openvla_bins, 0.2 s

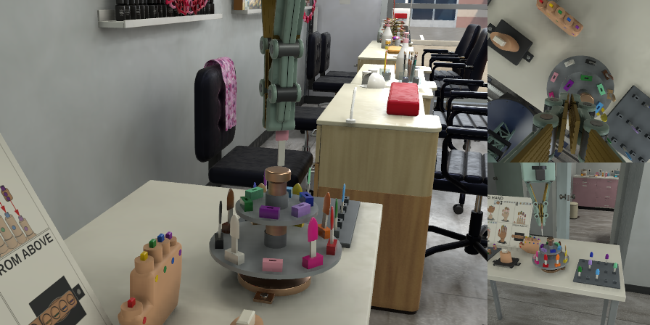R 41 -61 671, -1 95 30, -24 -29 92, 2. Camera 1215, 2 -96 -28

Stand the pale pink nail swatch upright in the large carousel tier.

124 162 120 129 158 137 0
